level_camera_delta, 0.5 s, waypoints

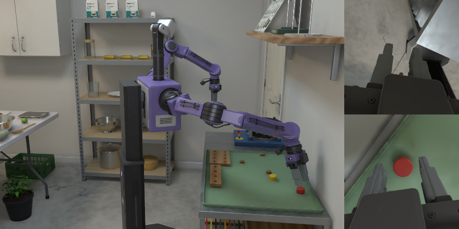R 547 644 1355, 24 94 -25, -73 0 -69, 50. L 283 511 2314, 0 100 0, 15 0 -99, 27. Base. Camera 705, 0 25 97, 100 0 0

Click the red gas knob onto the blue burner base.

R502536499499500501500 L500500500 B500500500
